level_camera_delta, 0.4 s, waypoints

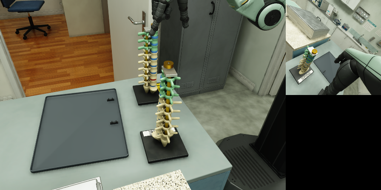R 87 276 738, 0 100 0, -87 0 -49, 81, tips 20 -13 147, 20 120 150, 8 53 89, -13 48 79. Base. Camera 686, 0 60 80, 100 0 0

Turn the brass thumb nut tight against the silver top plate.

done
